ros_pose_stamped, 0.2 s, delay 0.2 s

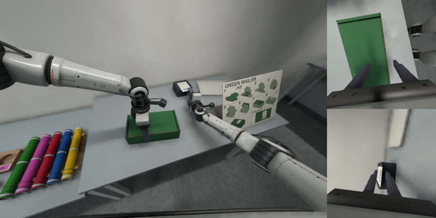R 770 -212 78, 98 1 -17, -17 0 -98, 30. L 448 72 93, 2 0 -100, -99 -10 -2, 88. Base. Camera 148 -3 572, 68 -2 -74, -3 -100 0
right_pose: {position: {x: 0.7697, y: -0.2120, z: 0.0782}, orientation: {x: -0.542, y: 0.540, z: -0.451, w: 0.458}}
right_gripper: {position: 0.0298}
left_pose: {position: {x: 0.4483, y: 0.0724, z: 0.0926}, orientation: {x: -0.743, y: 0.669, z: -0.007, w: 0.005}}
left_gripper: {position: 0.0880}
base: {forward: 0.0000, left: 0.0000, turn_left: 0.000}

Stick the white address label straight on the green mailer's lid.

right_pose: {position: {x: 0.7863, y: -0.2123, z: 0.0734}, orientation: {x: -0.540, y: 0.543, z: -0.453, w: 0.456}}
right_gripper: {position: 0.0000}
left_pose: {position: {x: 0.4472, y: 0.0725, z: 0.0875}, orientation: {x: -0.743, y: 0.670, z: -0.001, w: -0.001}}
